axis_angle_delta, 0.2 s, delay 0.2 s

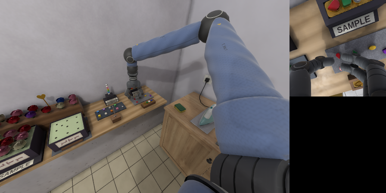R 775 -231 29, 1 0 -100, -23 -97 -1, 16, tips 0 -20 159, 15 18 161, -15 18 160. Camera 136 -41 531, 74 -33 -59, -41 -91 0

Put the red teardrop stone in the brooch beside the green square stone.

position: 0.1 -0.1 -1.5; rotation: 0.05 -0.59 -0.81 0.1; gripper: 1.7; thumb: 0.0 0.0 0.0; index: 0.0 0.1 0.0; middle: 0.0 0.1 0.0
